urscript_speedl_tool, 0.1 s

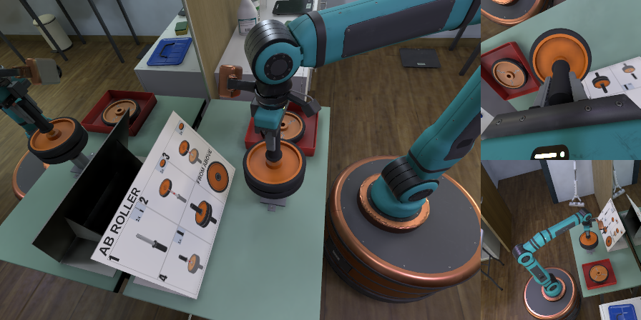R 26 465 408, 0 100 0, -35 0 -94, 32. Camera 734, -9 79 60, 99 12 0

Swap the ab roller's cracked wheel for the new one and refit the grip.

speedl(in_tool([0.004, -0.003, 0.050, 0.00, 0.00, 0.00]), a=5)
rq_move(204)
